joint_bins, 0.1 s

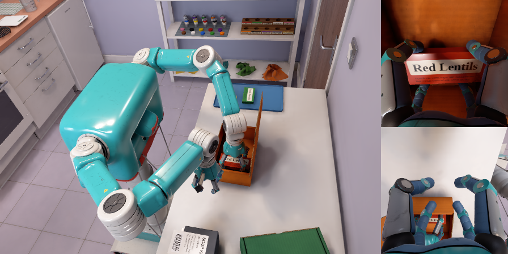R joints 96 65 -75 111 105 -90 -67, 426 -219 137, 0 0 -100, -69 73 0, 45, tips 0 -29 123, 29 0 123, 0 29 123, -29 0 123. L joints 110 14 -102 66 -62 70 108, 485 -34 35, -1 0 -100, 73 68 0, 82, tips 0 50 124, 48 0 123, 0 -45 123, -44 0 123. Torso joints 385. Base. Camera 592 -751 973, -25 66 -71, 96 24 -11

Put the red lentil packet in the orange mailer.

128 128 128 128 128 128 128 91 128 128 128 128 128 128 128 128 128 128 128 128 126 128 127 129 127 126 129 135 128 128 128 128 128 128 128 128 128 128 128 128 128 128 128 128
